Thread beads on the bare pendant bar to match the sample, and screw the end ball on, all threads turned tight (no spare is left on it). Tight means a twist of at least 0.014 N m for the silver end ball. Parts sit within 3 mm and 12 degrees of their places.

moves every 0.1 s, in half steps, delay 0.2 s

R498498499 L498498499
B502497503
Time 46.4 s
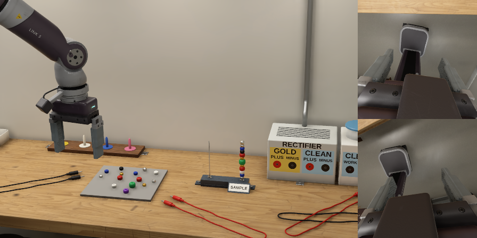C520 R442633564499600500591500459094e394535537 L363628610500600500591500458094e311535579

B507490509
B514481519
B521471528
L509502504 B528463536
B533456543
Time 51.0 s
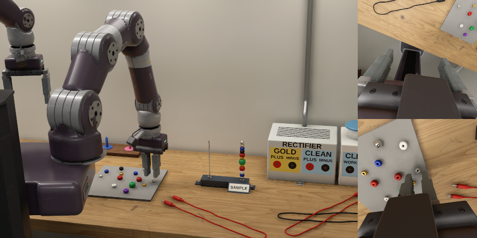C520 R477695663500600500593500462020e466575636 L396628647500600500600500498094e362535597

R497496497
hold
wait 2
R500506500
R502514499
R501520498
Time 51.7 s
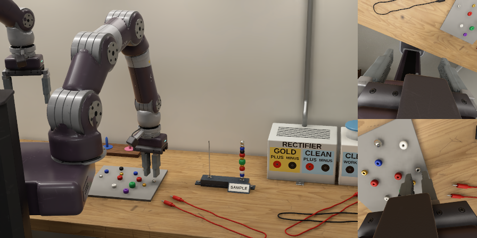C520 R477695663500600500593500462020e466575636 L396628647500600500600500498094e362535597

R499520498
R499518498
R498514499
R498508499
hold
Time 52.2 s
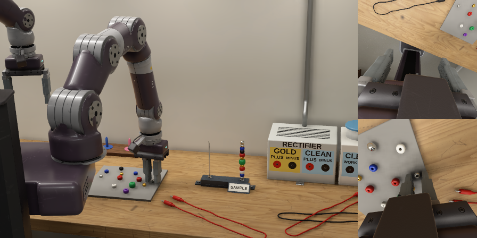C520 R478701663500600500593500462020e467579638 L396628647500600500600500498094e362535597

hold
R499496498500500500497
R499496498500500500497
hold
R498498499500500500497
hold
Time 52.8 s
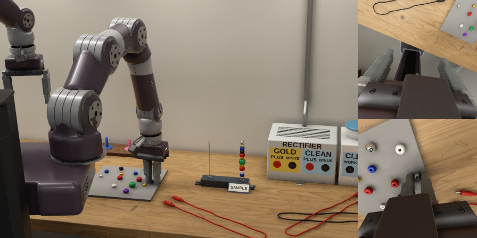C520 R478702663500600500593500462017e467580638 L396628647500600500600500498094e362535597

R498498499500500500497
hold
R498498499502500499497
hold
hold
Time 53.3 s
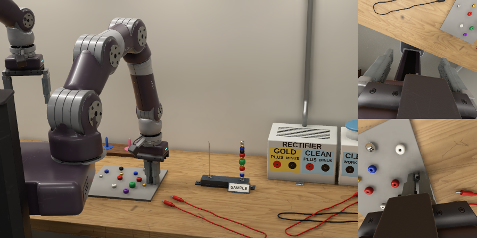C520 R478702664500600500593500462011e467580638 L396628647500600500600500498094e362535597

hold
hold
R499482498
R501462498
R512434497
R526416497500502500500
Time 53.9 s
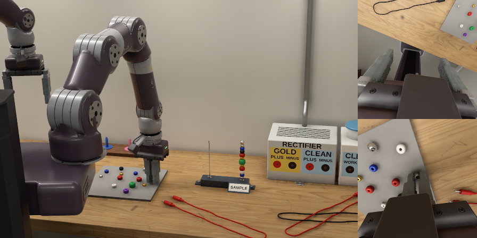C520 R478699663500600500593500462011e467579637 L396628647500600500600500498094e362535597

R543412497498510501500
R557418495498520501500
R569420494499524498500
R573422495499524498500
R579428493498524501500
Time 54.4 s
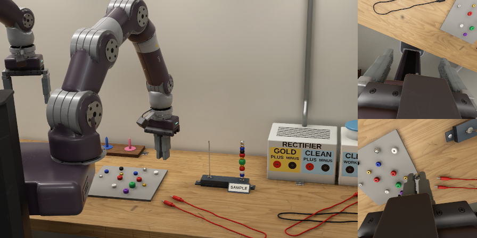C520 R488679663500600500589500454011e469566629 L396628647500600500600500498094e362535597

R585434494500526500500
R592452494500522500500
R592468494499516498500
R573486493499512498500
R547494496499508498500
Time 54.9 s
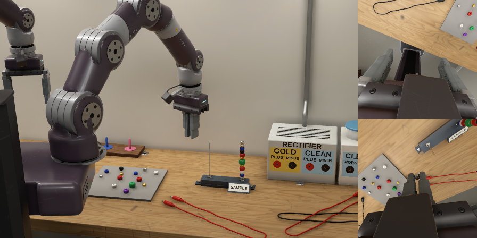C520 R511663662499600500577501436011e477560621 L396628646500600500600500498094e362535597

R522498498
hold
hold
hold
R499510498
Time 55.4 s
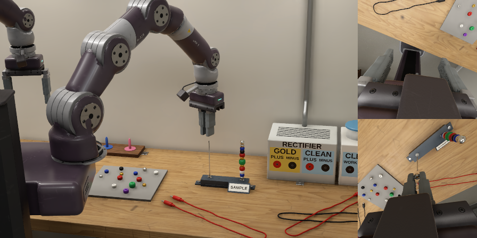C520 R520662662500600500574500433011e483563620 L396628647500600500600500498094e362535597

R499520498
R499524496
R499522498
R498522499
R498524499
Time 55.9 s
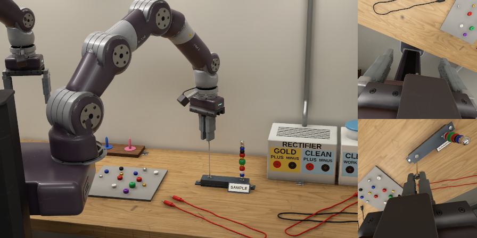C520 R520667661500600500574500433011e484565621 L396628647500600500600500498094e362535597

R498528499509500494500
R499532498515500486500
R499532498520500482500
R498534499523500479500
R499534498523500479500
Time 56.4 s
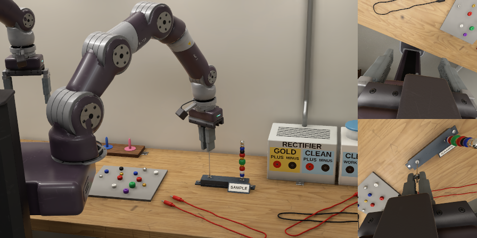C520 R520675662506600507574500433011e484568622 L396628647500600500600500498094e362535597

R499534498523500479500
R498536499525500479500
R498536501523500479500
R499538498520500480500
R498540499515500486500
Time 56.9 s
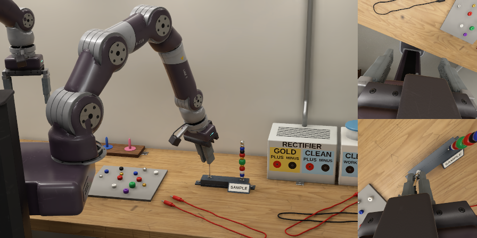C520 R520685662525593528574500433011e484570621 L396628647500600500600500498094e362535597

R498538499508500492500
R498532499
R498518499
hold
hold
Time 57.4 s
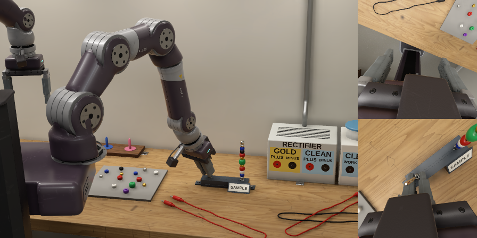C520 R520695662533588536574500433011e485579623 L396628647500600500600500498094e362535597

hold
hold
R499498498
R499498498500500500511
hold
